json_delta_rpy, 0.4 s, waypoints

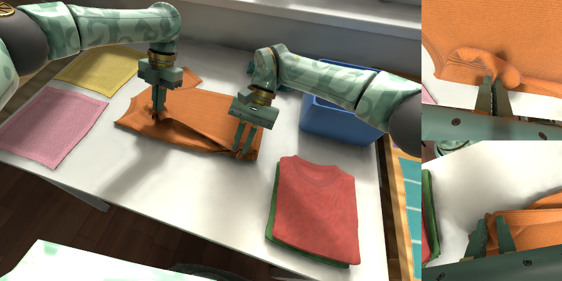R 469 -7 45, -62 16 -77, 26 97 0, 16. L 548 242 56, -43 12 -89, -26 -96 0, 4. Base. Head 12 57. Camera 187 14 501, 53 11 -84, 20 -98 0

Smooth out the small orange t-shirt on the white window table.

{"right": {"position": {"x": 6.7, "y": -1.7, "z": 2.3}, "grip": 0.17}, "left": {"position": {"x": 0.0, "y": 0.1, "z": -0.2}, "rotation": {"roll": 0.1, "pitch": -0.5, "yaw": -0.2}, "grip": 0.00}}
